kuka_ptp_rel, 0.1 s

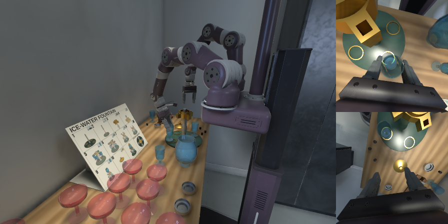R joints 20 8 47 100 0 26 29, 358 -297 236, -1 0 -100, 75 66 -1, 67. L joints -27 61 19 71 19 50 23, 380 -39 114, -41 -8 -91, -20 98 1, 53. Torso joints 848. Base. Camera -31 761 507, 45 -84 -30, -88 -48 1

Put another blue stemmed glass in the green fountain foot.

L: GRIP(43.7)
